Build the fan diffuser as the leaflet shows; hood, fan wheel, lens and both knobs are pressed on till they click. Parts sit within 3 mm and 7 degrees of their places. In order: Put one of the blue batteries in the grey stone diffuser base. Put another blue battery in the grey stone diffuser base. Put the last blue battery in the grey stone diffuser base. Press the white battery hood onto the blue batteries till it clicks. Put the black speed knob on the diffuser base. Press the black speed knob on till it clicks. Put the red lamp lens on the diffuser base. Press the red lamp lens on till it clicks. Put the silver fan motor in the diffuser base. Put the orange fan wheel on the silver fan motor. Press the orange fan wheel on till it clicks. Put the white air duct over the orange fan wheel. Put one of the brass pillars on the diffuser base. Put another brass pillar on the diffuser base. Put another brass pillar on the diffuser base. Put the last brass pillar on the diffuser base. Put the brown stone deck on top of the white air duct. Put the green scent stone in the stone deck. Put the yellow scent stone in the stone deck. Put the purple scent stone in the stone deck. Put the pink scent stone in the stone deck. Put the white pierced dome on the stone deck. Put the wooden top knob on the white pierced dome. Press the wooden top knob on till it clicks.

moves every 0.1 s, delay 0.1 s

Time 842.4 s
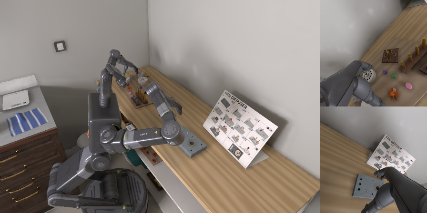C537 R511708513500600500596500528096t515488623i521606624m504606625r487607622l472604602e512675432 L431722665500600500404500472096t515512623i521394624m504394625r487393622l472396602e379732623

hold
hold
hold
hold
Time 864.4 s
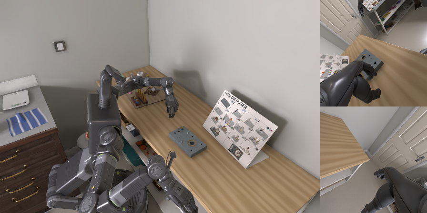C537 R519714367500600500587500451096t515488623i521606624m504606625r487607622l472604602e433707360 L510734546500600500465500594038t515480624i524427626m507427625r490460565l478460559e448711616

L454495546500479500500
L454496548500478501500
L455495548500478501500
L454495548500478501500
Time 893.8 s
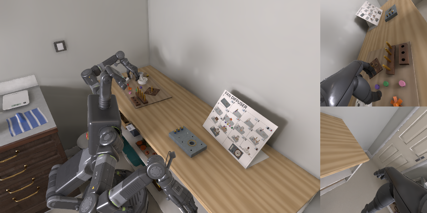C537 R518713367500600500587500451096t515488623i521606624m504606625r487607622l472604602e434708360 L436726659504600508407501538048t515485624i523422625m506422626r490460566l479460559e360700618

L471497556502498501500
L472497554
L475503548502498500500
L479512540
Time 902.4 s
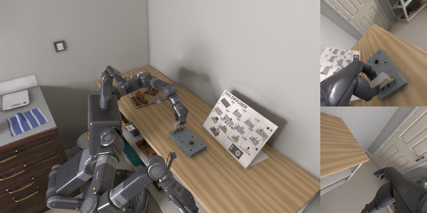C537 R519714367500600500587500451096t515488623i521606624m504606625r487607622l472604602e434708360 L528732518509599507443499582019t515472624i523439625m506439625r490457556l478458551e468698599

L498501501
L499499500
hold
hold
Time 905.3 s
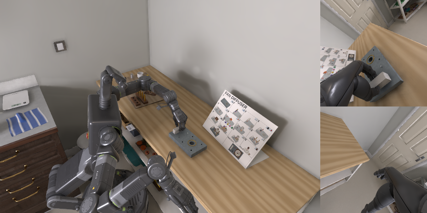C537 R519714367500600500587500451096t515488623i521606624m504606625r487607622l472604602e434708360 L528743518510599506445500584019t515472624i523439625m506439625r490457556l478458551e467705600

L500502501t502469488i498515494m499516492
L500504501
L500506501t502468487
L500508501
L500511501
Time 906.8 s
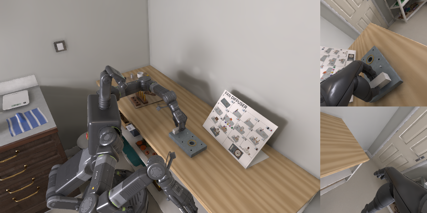C537 R518714367500600500587500451096t515488623i521606624m504606625r487607622l472604602e434708360 L527744517510599506445500584018t515473624i523440625m506441624r490457556l478458551e468706600

L500496502
Li498515494
hold
hold
L500496502t502475492i498512496m500511495
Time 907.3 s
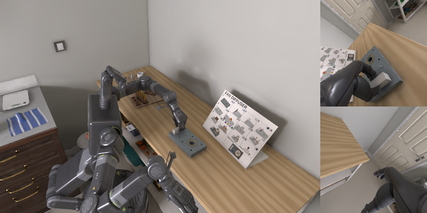C537 R519714367500600500587500451096t515488623i521606624m504606625r487607622l472604602e434708360 L527744518509599506445500584018t515473624i524440625m506440625r490457556l478458551e468704600

Lt501491498i499504499m500504499
Lt500501500i500499500m499500500
L500496501t500501500m499499500
Lt499502499i500499499m500498499
Lt499502499i500498499m500498499
Lt499505500i500493500m500493500r500501501l500501501
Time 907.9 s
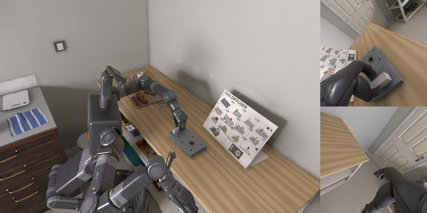C537 R519714367500600500587500451096t515488623i521606624m504606625r487607622l472604602e434708360 L528743518510599506445500584023t516475624i524438625m506438625r490457556l478458551e468704600

Lt500509501i500487501m500487501r500500503
L499497501i500487501m500487501r500501504l501502505
L499495501500500501500t500504500i500492500r500503504l501501504
L500490501497500505500t500501500r500502506
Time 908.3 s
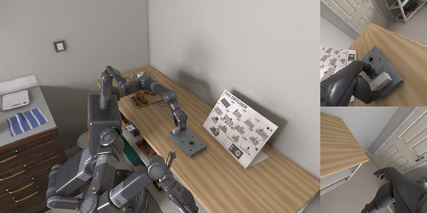C537 R519714367500600500587500451096t515488623i521606624m504606625r487607622l472604602e434708360 L528743518510599506445500584042t515483624i524426626m506426625r490458559l478460552e468704600

L500484502493500509500i500499500l500501505
L499472504494500508500m501500500
L494465509498498503500r500500502
L483472525500493500500
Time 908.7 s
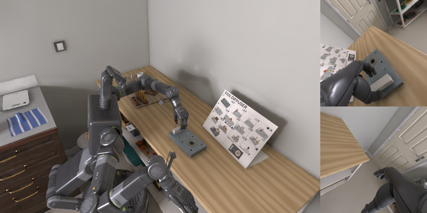C537 R519714367500600500587500451096t515488623i521606624m504606625r487607622l472604602e434708360 L528736519500600500445500583046t515484624i524423625m506423626r490460564l478461558e468702599

L473486543500488500500r500500501e466491536
L468496554500485500500e456495542
L466499556500484500500e451499540
L466500554500485501500e449502535
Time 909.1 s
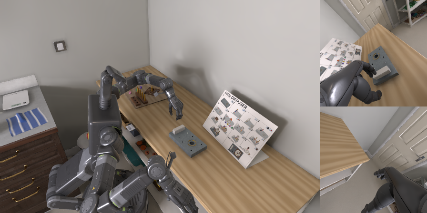C537 R519714367500600500587500451096t515488623i521606624m504606625r487607622l472604602e434708360 L518728534501600500433500574046t515484624i524423625m507423626r490460566l478461559e455698612

L467499553500485501500e445500531
L466500554500485501500
L467500554500485500500
L467499554500485500500
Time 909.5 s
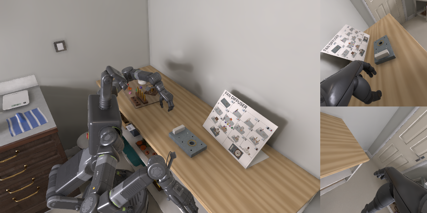C537 R519714367500600500587500451096t515488623i521606624m504606625r487607622l472604602e434708360 L504728556500600500418500557046t515484624i524423625m507423626r490460566l478461559e431699626

L467499554501485501500
L467499555501484501500
L467500554500485501500
L467500554500485501500
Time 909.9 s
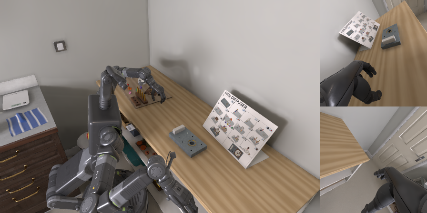C537 R518714367500600500587500451096t515488623i521606624m504606625r487607622l472604602e434708360 L490728579500600500407500537046t515484624i524423625m507423626r490460566l478461559e405700631

L467500555500485500500
L468500554500485500500
L468500554500485500500
L468499555500484501500e457501484
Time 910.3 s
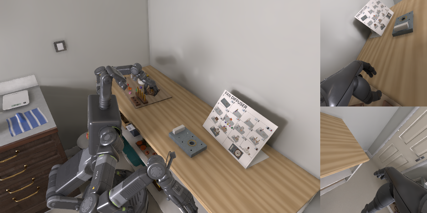C537 R518714367500600500587500451096t515488623i521606624m504606625r487607622l472604602e434708360 L476728602501600500401501516046t515484624i524423625m507423626r490460566l478461559e379700627

L468499554500484501500e464503484
L469500553501485501500e470503485
L468500554501485500500e472501484
L468500555500485500500e477501486
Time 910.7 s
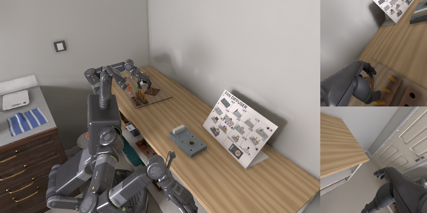C537 R518713367500600500587500451096t515488623i521606624m504606625r487607622l472604602e434708360 L461728625500600500400500493046t515484624i524423625m507423626r490460566l478461560e363700620

L468500555500485500500e482501488
L469500554501485501500e487500491
L468500554501484501500e491499493
L468499554500484500500e495500496
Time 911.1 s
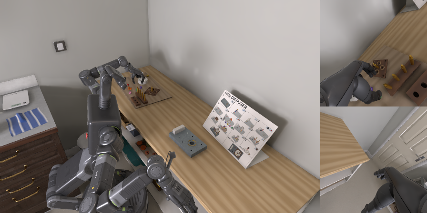C537 R518714367500600500587500451096t515488623i521606624m504606625r487607622l472604602e434708360 L447728647500600500404500471046t515484624i524423625m507423626r490460566l478461559e355701615

L469500554500485500500
L469500554501485501500
L468500554501484501500
L469500553501485500500
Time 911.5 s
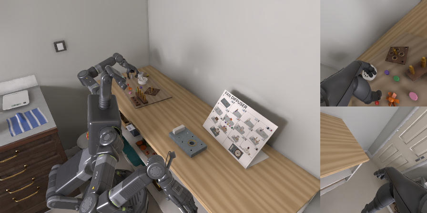C537 R518713367500600500587500451096t515488623i521606624m504606625r487607622l472604602e434708360 L433728671500600499413500450046t515484624i524423625m507423626r490460566l478461559e354700614

L469499553501485500500
L470499554501485501500e517500512
L471501553500485501500e521501513
L474507547500486500500e521501513
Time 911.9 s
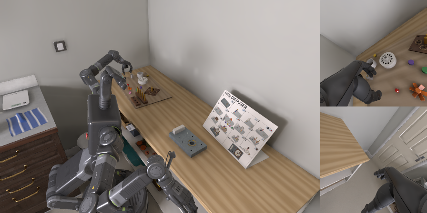C537 R518713367500600500587500451096t515488623i521606624m504606625r487607622l472604602e434708360 L419728693500600500427500432046t515484624i524423625m507423626r490460566l478461559e358699617

L479515538501488500500
L488525523501493501500
L496532511
L500531503
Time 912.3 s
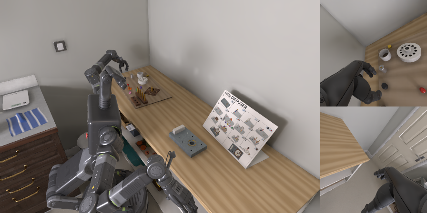C537 R518713367500600500587500451096t515488623i521606624m504606625r487607622l472604602e434708360 L409735709500600499439499421046t515484624i524423625m507423626r490460566l478461560e365700621

L501526500501500500500
L502515499
hold
hold
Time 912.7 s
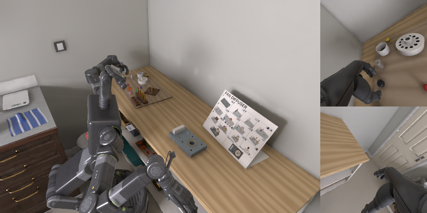C537 R518713367500600500587500451096t515488623i521606624m504606625r487607622l472604602e434708360 L409746710500600500439500421046t515484624i524423625m507423626r490460566l478461560e364701620

hold
L501499500
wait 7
L503499499
hold
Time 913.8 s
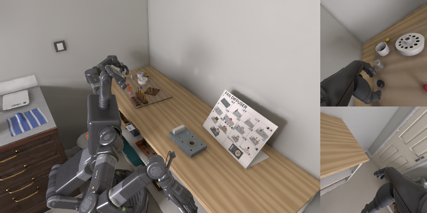C537 R518713367500600500587500451096t515488623i521606624m504606625r487607622l472604602e434708360 L409746710500600500439500421046t515484624i524423625m507423626r490460566l478461560e364701620

L502499499
hold
hold
L501507499t500499500i500501500m500502500
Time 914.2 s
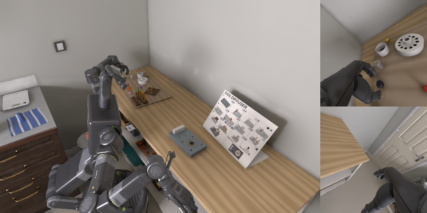C537 R518713367500600500587500451096t515488623i521606624m504606625r487607622l472604602e434708360 L409746710500600500439500421046t515484624i524423625m507423626r490460566l478461559e364701620

L501513498t500495500i500505500m500506500
L501514499
L501510500t500495500i500505500m500506500
L501505500t500496500i500505500m500506500
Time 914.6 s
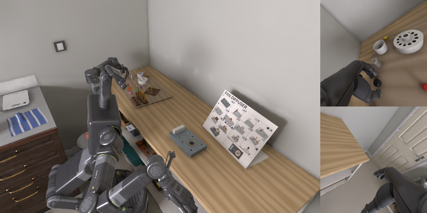C537 R518713367500600500587500451096t515488623i521606624m504606625r487607622l472604602e434708360 L409751709500600500439500421037t515480624i524427625m507428626r490460566l478461559e363701620

Lt500496500i500505500m500506500
Lt500496500i500505500m500506500
Lt500496500i500505500m500506500
Lt500495500i500505500m500506500
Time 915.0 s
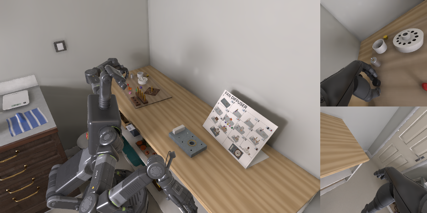C537 R518713367500600500587500451096t515488623i521606624m504606625r487607622l472604602e434708360 L409752709500600500439500421027t515476624i524433625m507435626r490460566l478461559e363701620

Lt500495500i500505500m500506500
Lt500495500i500505500m500506500
Lt499500500i500505500m500501499
Li500506500
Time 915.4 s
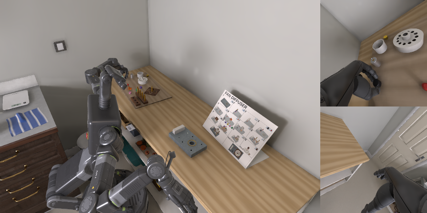C537 R518713367500600500587500451096t515488623i521606624m504606625r487607622l472604602e434708360 L409752709500600500439500421019t515473625i524438626m507440627r490460566l478461559e363701620

Lt500493498i500502499m499505498
Lt501486496i499503498m499508497r500500498l501499498
L501498500t502483496i499504498m499508498r500500497l501499497
L501495500
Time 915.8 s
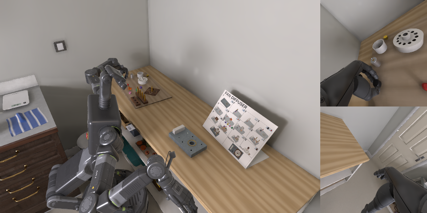C537 R518713367500600500587500451096t515488623i521606624m504606625r487607622l472604602e434708360 L409752709500600500439500421017t515472624i524440625m506441626r490460565l479461559e363701620

L501489499i499506498m500508497r500500497l501500497
L501475499i498507497m500509496r500500497
L502460499i498508497l500500498
L505453495r500500497l500500498
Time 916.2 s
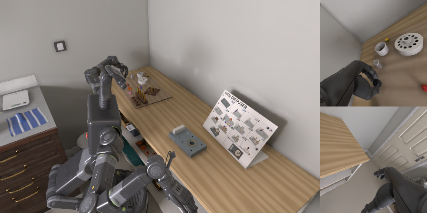C537 R518713367500600500587500451096t515488623i521606624m504606625r487607622l472604602e434708360 L409744709500600500439500421016t515471625i524439625m506441626r490460561l479461555e363701620

L508455487500502500500t501484495l500500498
L517466470500510500500t501482495i499508498m499510496r500499497l500499498e489501493
L526481455500519500500t501481494l500499498
L531492447500522501500i498509497
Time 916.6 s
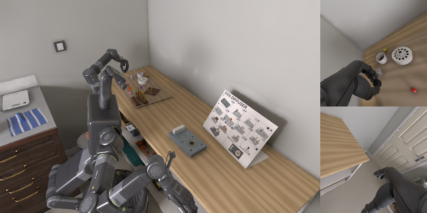C537 R518713367500600500587500451096t515488623i521606624m504606625r487607622l472604602e434708360 L414728700500600500432500427016t515471625i524439625m506441626r491459558l479460553e362699619

L532498444499522500500i498509497r499499499l500499499
L533500443499522500500l500499499
L533501443499522500500
L534501442499522500500r500499499e496506497
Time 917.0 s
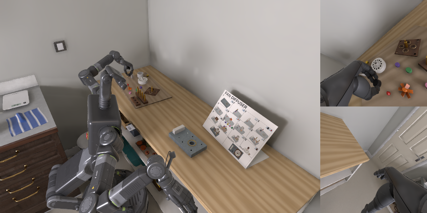C537 R518713367500600500587500451096t515488623i521606624m504606625r487607622l472604602e434708360 L427727677499600501412500452016t515471624i524440625m505441626r490458557l478459551e355700615

L534501442499522500500
L534500442499523500500
L533500443499522499500
L533501443499522499500
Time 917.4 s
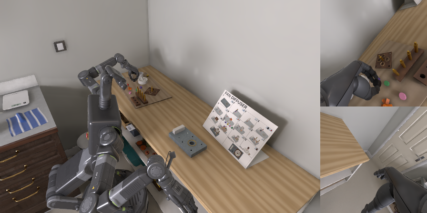C537 R518713367500600500587500451096t515488623i521606624m504606625r487607622l472604602e434708360 L441727653499600501402500482016t515471624i524440625m505441626r490458556l478459551e354701614

L534501443499522500500
L534501442499522500500e520501513
L533500444499521500500e522502514
L533500444499521500500e528499516
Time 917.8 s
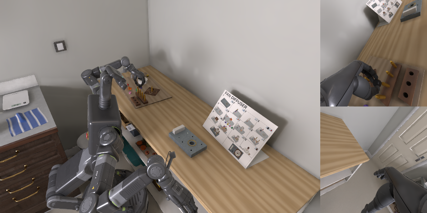C537 R518713367500600500587500451096t515488623i521606624m504606625r487607622l472604602e434708360 L455727629500600501401500514016t515471624i524440625m505441626r490458556l478459551e359701617

L533500443499522500500e533498517
L533500443499522500500
L532500445499521500500
L532499444499521500500
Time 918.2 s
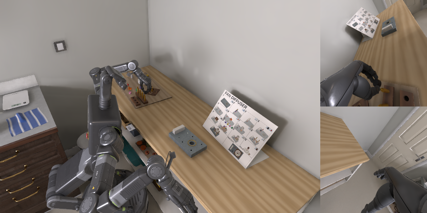C537 R518714367500600500587500451096t515488623i521606624m504606625r487607622l472604602e434708360 L469727605500600501410499544016t515471624i524440625m505441626r490458556l478459551e373701625

L532500444499521500500
L532500444499521500500e558496510
L532500444500521499500
L532499444500521499500
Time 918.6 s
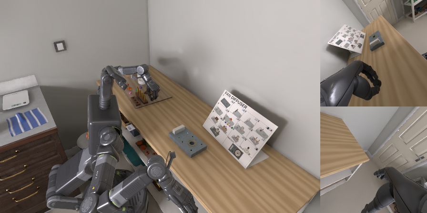C537 R518714367500600500587500451096t515488623i521606624m504606625r487607622l472604602e434708360 L482727581499600500428499569016t515471624i524440625m505441626r490458556l478459551e396700630

L532500444499522500500
L532500445499521500500e569497486
L532500443500521499500e569495479
L531499444500521499500e567496472
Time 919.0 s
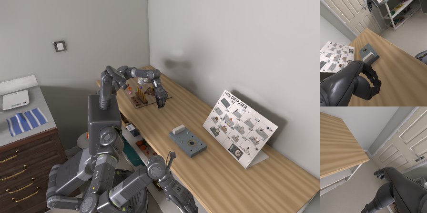C537 R519714367500600500587500451096t515488623i521606624m504606625r487607622l472604602e434708360 L497728558499600500453499588016t515471624i524440625m505441626r490458556l478459551e425698628

L530499444499521500500e564498466
L531499444499522500500
L531499444500522499500
L531499444500521499500
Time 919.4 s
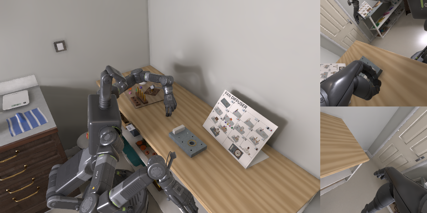C537 R519714367500600500587500451096t515488623i521606624m504606625r487607622l472604602e434708360 L510727533499600500483500599016t515471624i524440625m505441626r490458556l478459551e453697614

L530500445499521499500e548499442
L529501446499521499500e542498438
L526505451500519499500t500482495i498510497r500499500e534499438
L518516466500513499500
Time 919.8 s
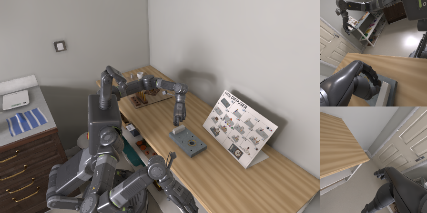C537 R519714367500600500587500451096t515488623i521606624m504606625r487607622l472604602e434708360 L524728510499600500514500599016t515471624i524440625m505441626r490458556l478459551e475697589

L509527482500507499500
L503530495
L500526500
L499515501
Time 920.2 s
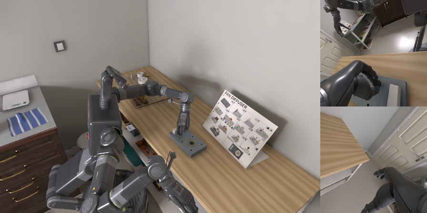C537 R519714367500600500587500451096t515488623i521606624m504606625r487607622l472604602e434708360 L528739503500600500524500597016t514471625i523440626m505441626r490457556l478459551e481702577

L498505500
hold
L499499501
hold
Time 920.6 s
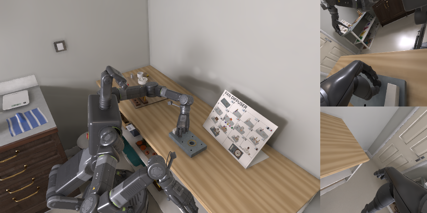C537 R519714367500600500587500451096t515488623i521606624m504606625r487607622l472604602e434708360 L528742503500600500523500597016t514471625i523440626m505441626r490457556l478459551e481704577

hold
L498498501
L497498502
hold
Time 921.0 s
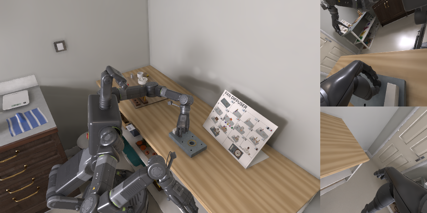C537 R519714367500600500587500451096t515488623i521606624m504606625r487607622l472604602e434708360 L527742503500600500523500597016t514471625i523440626m505441626r490457556l478459551e480704577

Lt503481495
hold
hold
hold
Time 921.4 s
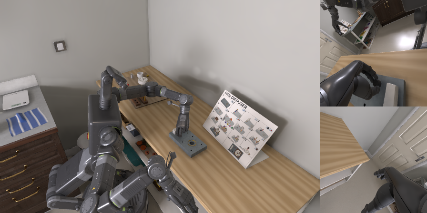C537 R519714367500600500587500451096t515488623i521606624m504606625r487607622l472604602e434708360 L527742503500600500523500597016t515471625i523440626m505441626r490457556l478459551e480704578

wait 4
L498499500
hold
L499499500
hold
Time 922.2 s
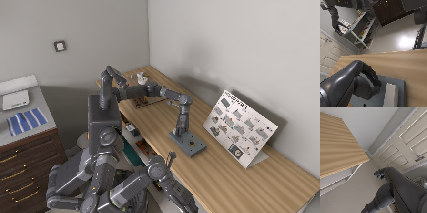C537 R519714367500600500587500451096t515488623i521606624m504606625r487607622l472604602e434708360 L527742503500600500523500597016t515471625i523440626m505441626r490457556l478459551e480704578

hold
L498501499
L498503497t501481494i499510496m501509496
L499505498
L499505500
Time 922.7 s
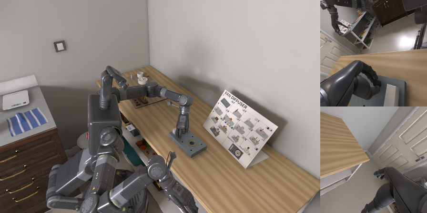C537 R519714367500600500587500451096t515488623i521606624m504606625r487607622l472604602e434708360 L527743502500600500523500597016t515471625i524440625m506441626r490457556l478459551e480705577

L499506501
L499506501
Le500499500
L499500500
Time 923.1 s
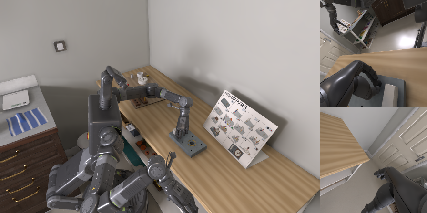C537 R519714367500600500587500451096t515488623i521606624m504606625r487607622l472604602e434708360 L527746502500600500523500597016t514472625i524441625m507441626r490457556l478459551e480707577

hold
hold
L499501501t504472490i497513495m498512495
L499503501t505465485i496516493m498515492
